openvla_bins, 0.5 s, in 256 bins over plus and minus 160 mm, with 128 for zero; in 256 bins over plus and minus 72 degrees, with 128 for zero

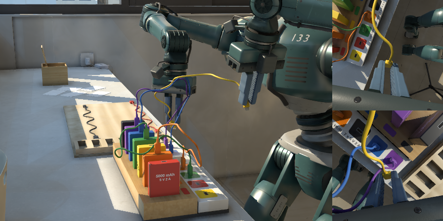R 19 24 1202, -3 99 16, -94 -8 33, 15. L 174 -27 940, -11 88 47, 91 -11 41, 12. Base. Camera 431, 1 -97 -25

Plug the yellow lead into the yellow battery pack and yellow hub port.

128 128 128 128 128 128 0 128 128 128 128 128 128 0 127 181 132
